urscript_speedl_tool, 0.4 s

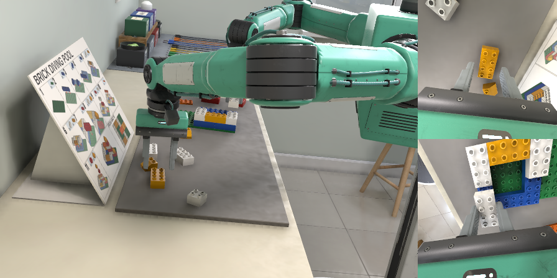R 126 435 1469, 0 100 0, -100 0 10, 30. L -65 465 1003, 0 100 0, -99 0 -10, 46. Base. Camera 523, 4 37 93, 99 -10 0

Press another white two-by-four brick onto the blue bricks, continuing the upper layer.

speedl(in_tool([-0.002, -0.002, 0.027, 0.00, 0.00, 0.00]), a=5) # right
rq_move(255) # right
speedl(in_tool([-0.001, 0.000, 0.000, 0.00, 0.00, 0.00]), a=5) # left
rq_move(147) # left
set_base([0.000, 0.000, 0.000])
